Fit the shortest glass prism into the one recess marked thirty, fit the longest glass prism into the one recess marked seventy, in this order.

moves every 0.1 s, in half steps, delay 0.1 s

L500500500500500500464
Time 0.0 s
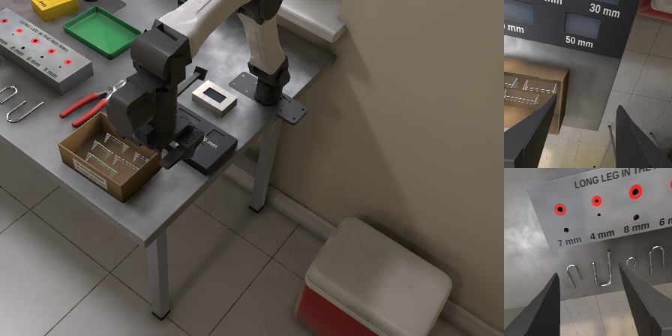C551 R363700506502600502581499442075 L483701420501600502582501442075

L491504502
L476512509499500498500
L454522517499498496500
L435532528499498493500
L429534533501498492500
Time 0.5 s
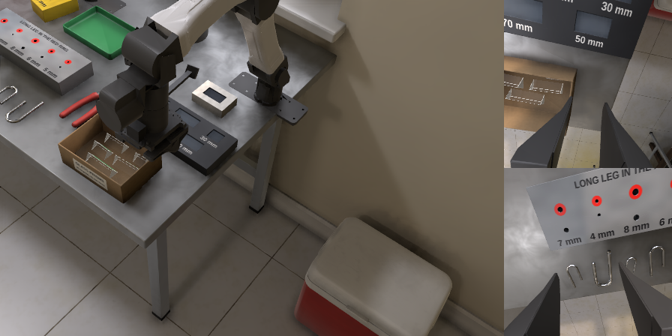C551 R363700506502600502581499442075 L478703423502600501582499443039

L435528531500498494500
L448520522499498496500
L462514516499498496500
L474510509
hold
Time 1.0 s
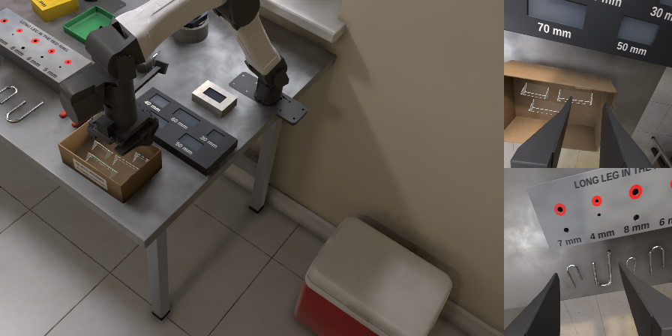C551 R363700506502600502581499442075 L465708429506600502582496443039

hold
hold
L500524497503498500500
L503542497506500500500
L504558502507500499500
L506562500
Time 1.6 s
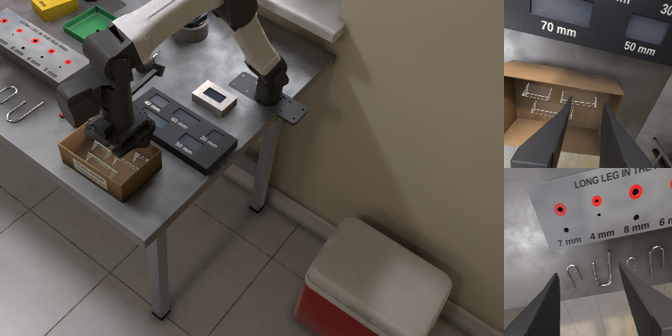C551 R363700506502600502581499442075 L464711429505600503582497444039

L504558499
L503550500
L503540500
L504536502
hold
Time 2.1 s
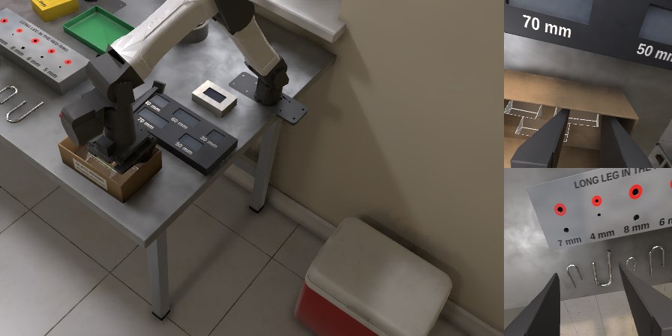C551 R363700506502600502581499442075 L464722429505600504583498444039

L504516502
hold
hold
L504512502503500497487
hold
L503510500503500500500
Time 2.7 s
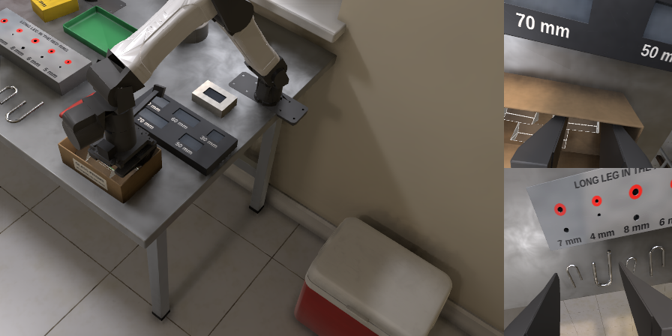C551 R363700506502600502581499442075 L465724429506600504583498444030

L501510502503500500495
hold
hold
L500488497500500500500
L498466494
L494446490
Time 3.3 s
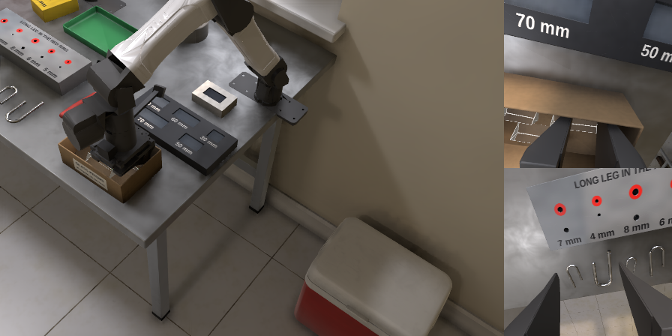C551 R363700506502600502581499442075 L465723429506600505583498444029

L493436488500500500500
L497430487
L508434494501500502500
L533448509501502507500
L558460529497504515500
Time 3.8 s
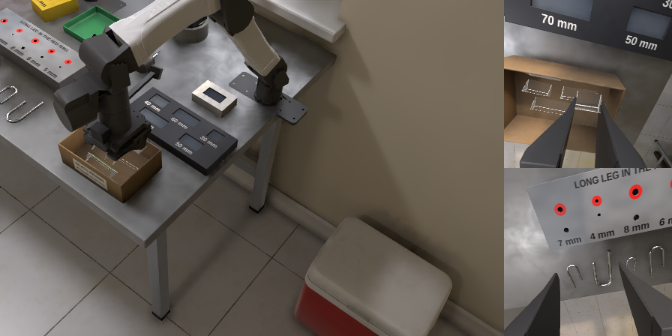C551 R363700506502600502581499442075 L464709427505600505583498444029

L580470543494504521500
L588480549492506522500
L593490552495506519500
L597496554497506518500
L593502552497504518500
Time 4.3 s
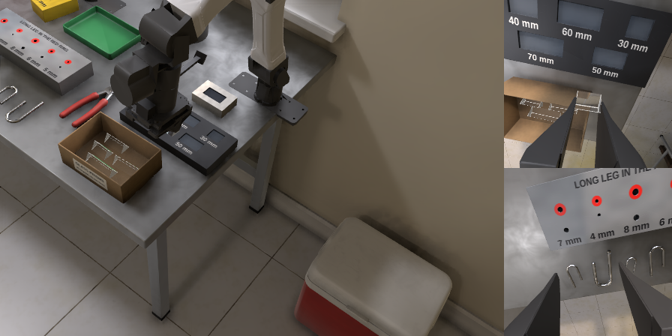C551 R363700506502600502581499442075 L482704436491600501580508441029

L585510549496504517500
L567528540499504511500
L546544527
L527548517
L515536508500502503500
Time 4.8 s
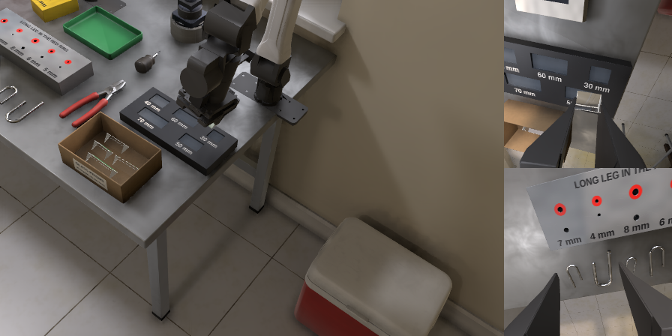C551 R363700506502600502581499442075 L500708446481598500578514439029

L505518503
hold
hold
hold
L501512502502496499500
L503522503502492496500
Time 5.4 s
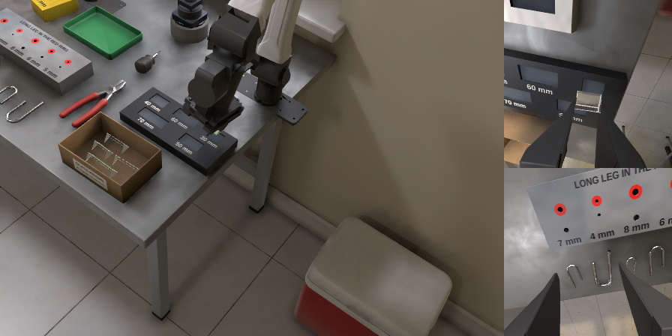C551 R363700506502600502581499442075 L502713447481598500578515439029

L503528503502490496500
L501526502502490496500
L500524500
L500520500
L506514498500500497500
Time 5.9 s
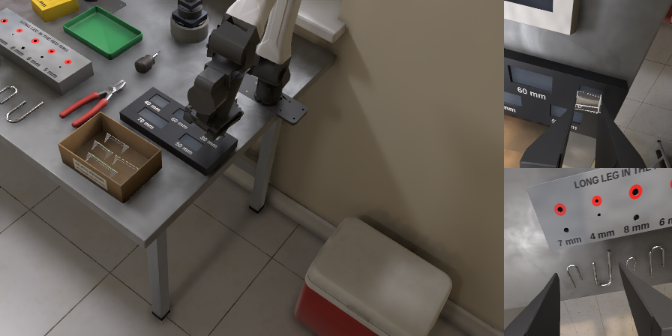C551 R363700506502600502581499442075 L502718447483599499581513443029

L510508497496500495500
L507504499490502485500
L504502502482502476500
L505500503488500476500
L505500506500500482500
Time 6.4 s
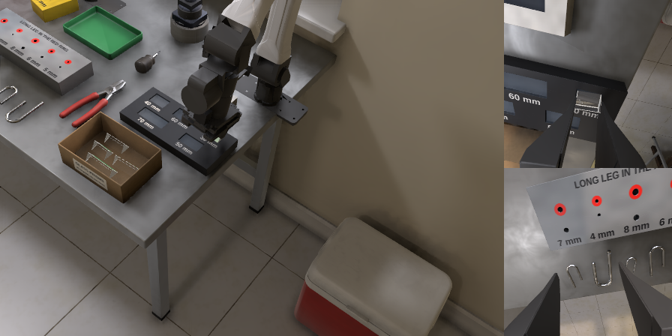C551 R363700506502600502581499442075 L503719447491599495581504442029

L500502506514500483500
L496502501521500482500
L494504500520500486500
L494506500512500493500
hold
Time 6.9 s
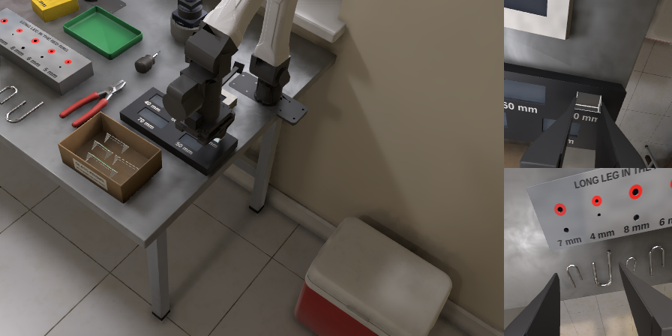C551 R363700506502600502581499442075 L503720447505600503581498442029

hold
L496508498502498499513
hold
hold
L494504500
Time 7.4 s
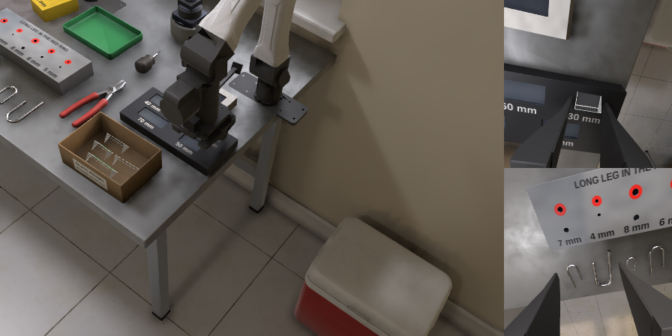C551 R363700506502600502581499442075 L503720447507600506581498442042

hold
hold
L496486498498500501533
L495466497
L484446493
L467438486
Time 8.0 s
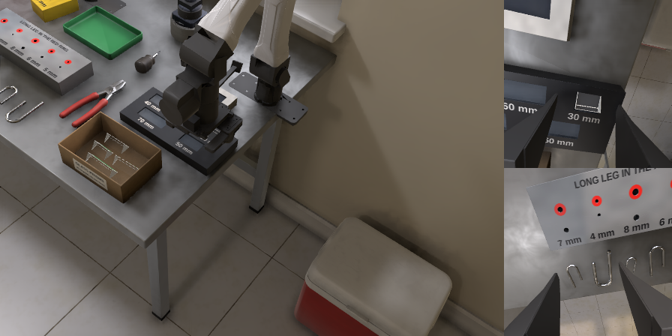C551 R363700506502600502581499442075 L503718448508599507581498442075

L440448472488500507500
L420468460479500512500
L407490458477500514500
L403502456480498514500
L399506454480498514500
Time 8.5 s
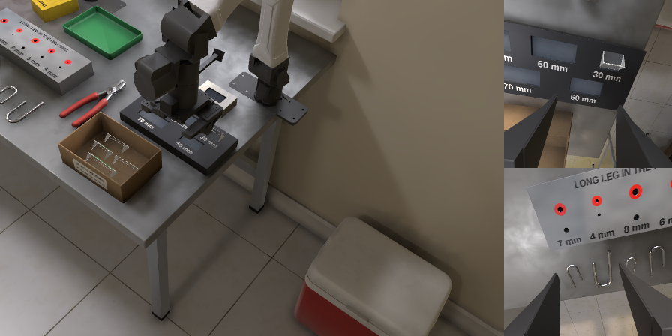C551 R363700506502600502581499442075 L489708441500600495581497442075

L396506454479500515500
L395502455479500515500
L393500456479500515500
L395500455479500515500
L400502459479500515500
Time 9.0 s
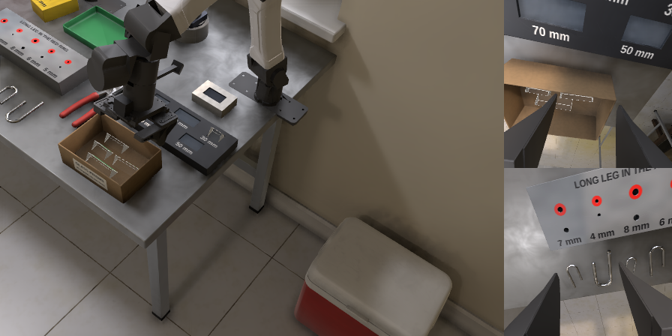C551 R363700506502600502581499442075 L465709431488597479582497443075

L411504462480498514500
L426504468483498511500
L448506478490500506500
L466508487
L479508494
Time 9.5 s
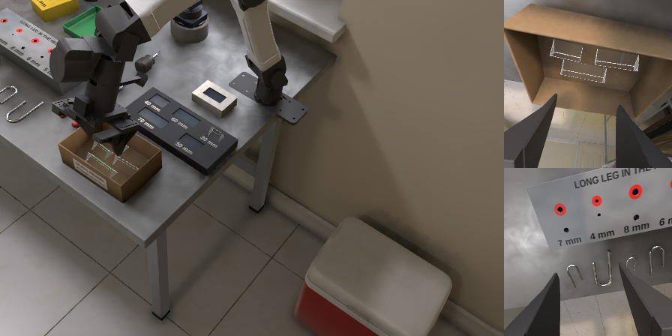C551 R363700506502600502581499442075 L447710423479592466582497443075

hold
hold
hold
L492516496
L490534498
L493548501
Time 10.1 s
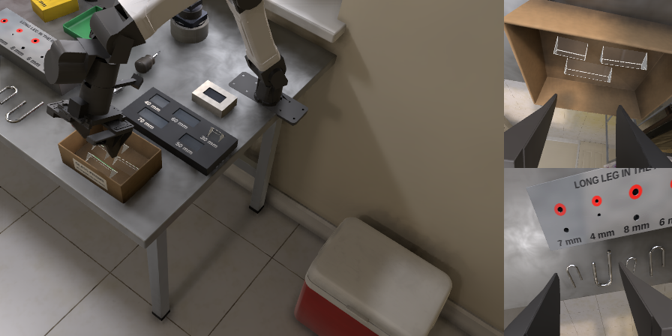C551 R363700506502600502581499442075 L445711423479592466582497443075

L497556503
L500550503
L500540503
L500526503
hold
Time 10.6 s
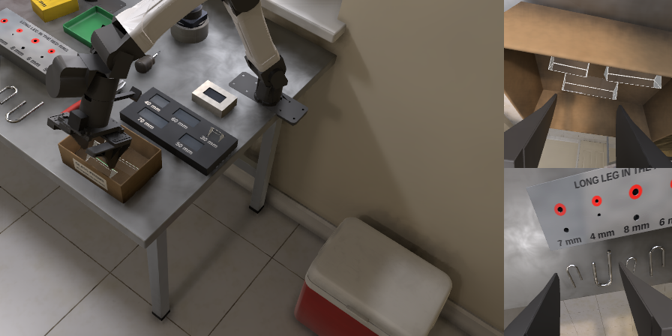C551 R363700506502600502581499442075 L443719423478591465582498443075

hold
hold
L505512503
L508514504
L507516502
L503518500500500497500
